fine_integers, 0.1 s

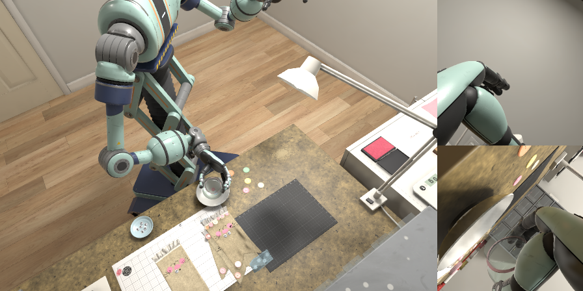R 331 -383 84, 7 -100 -2, 97 8 -23, 63, tips 15 10 125, 21 87 125, 4 89 125, -13 86 122. L 511 44 556, 6 -100 5, -92 -8 -39, 96, tips 15 12 123, 21 -106 124, 4 -106 125, -13 -107 122. Camera 556 -892 1044, -20 58 -79, 97 21 -9
33096,-38282,8355,10388,14240,-13186,6339,1517,980,12458,2112,8711,12547,421,8926,12534,-1255,8637,12176,51088,4378,55569,10207,-14368,15722,9600,1503,1195,12310,2112,-10563,12425,397,-10617,12531,-1256,-10691,12154

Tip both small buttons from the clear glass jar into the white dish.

33113,-38303,8529,10459,14233,-13108,4846,1479,3881,11962,2023,6886,12436,401,7993,12436,-1247,8211,12159,51063,4381,55599,10195,-14377,15722,9600,1501,1195,12310,2112,-10563,12425,397,-10617,12530,-1257,-10691,12154
